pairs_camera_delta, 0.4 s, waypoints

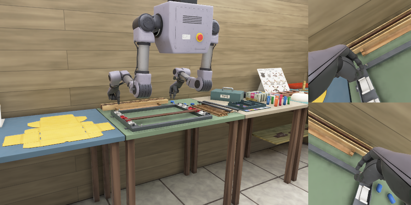R 150 -46 1863, -12 99 7, -47 -12 88, 4, tips 15 33 124, 22 60 126, 5 43 75, -11 40 66, -27 38 60. L -258 1 1652, 19 95 23, 46 12 -88, 0, tips 15 -41 121, 21 -51 122, 5 -43 72, -11 -40 64, -27 -38 58. Base. Camera 462, 0 -98 -22

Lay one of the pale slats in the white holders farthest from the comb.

R: position x=-84 y=-15 z=+130 rotation rx=+8.6 ry=-1.3 rz=+4.5 grip=-1 thumb thumb_x=+0 thumb_y=+0 thumb_z=+0 index index_x=+0 index_y=+0 index_z=+0 middle middle_x=+0 middle_y=+0 middle_z=+0 ring ring_x=+0 ring_y=+0 ring_z=+0 little little_x=+0 little_y=+0 little_z=+0 | L: position x=-82 y=-15 z=+129 rotation rx=+8.6 ry=-1.3 rz=+4.4 grip=+4 thumb thumb_x=+0 thumb_y=+8 thumb_z=+3 index index_x=+1 index_y=-9 index_z=+3 middle middle_x=+0 middle_y=+0 middle_z=+2 ring ring_x=+0 ring_y=+0 ring_z=+2 little little_x=+0 little_y=+0 little_z=+2 | base forward=+0 left=+0 turn_left=+0.0
